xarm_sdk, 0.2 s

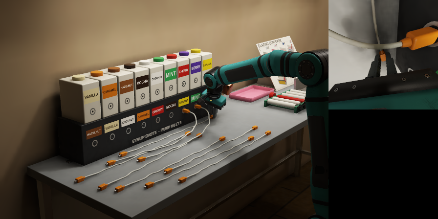R 700 -346 24, 22 -36 -91, 96 -7 26, 15. Camera -175 1549 700, 49 -82 -30, -86 -51 -2
arm.set_servo_cartesian([699.6, -345.9, 24.0, 164.2, 19.2, 80.3])
arm.set_gripper_position(114)

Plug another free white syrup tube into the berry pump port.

arm.set_servo_cartesian([674.3, -369.1, 35.4, 169.8, 19.1, 76.6])
arm.set_gripper_position(56)
